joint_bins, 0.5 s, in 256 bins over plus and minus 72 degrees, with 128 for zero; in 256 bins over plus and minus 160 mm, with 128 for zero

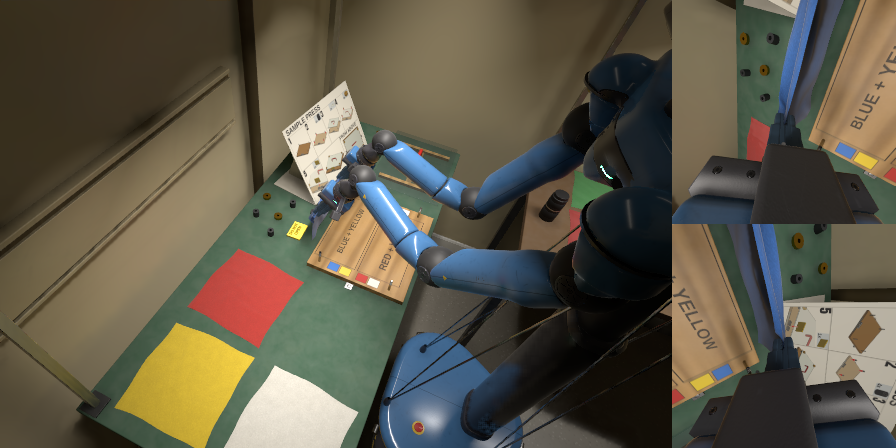R joints 8 18 91 4 -78 -97, 656 -278 140, 53 0 -85, 85 0 53, 3. L joints -34 35 65 -18 -73 -54, 657 -97 138, 53 0 -85, -85 0 -53, 3. Torso joints 747. Base. Camera 345 702 1069, 20 -63 -75, -91 -40 9

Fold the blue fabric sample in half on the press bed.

128 127 126 128 131 128 15 128 127 126 128 130 129 13 128 128 128 128
